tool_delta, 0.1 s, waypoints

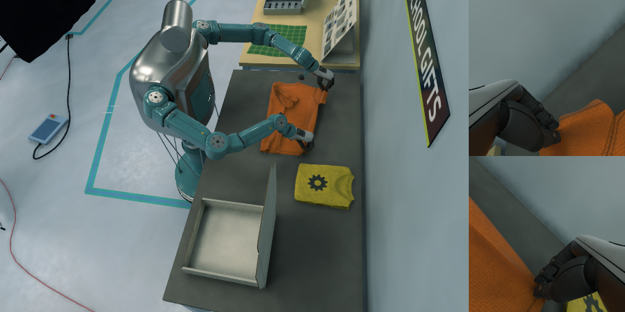R 174 1189 842, 12 99 -3, 97 -13 -21, 0, tips 14 37 126, 21 50 126, 4 50 127. L 313 1153 1169, 12 99 -2, -97 12 21, 0, tips 14 -35 125, 21 -49 125, 5 -48 125. Base. Camera 1230, -11 82 57, 99 13 0

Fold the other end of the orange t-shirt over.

R500493489498501500500t502518494i499490495m501493496 L499518478498500500500t502483494i500510496m500503499 B501500500
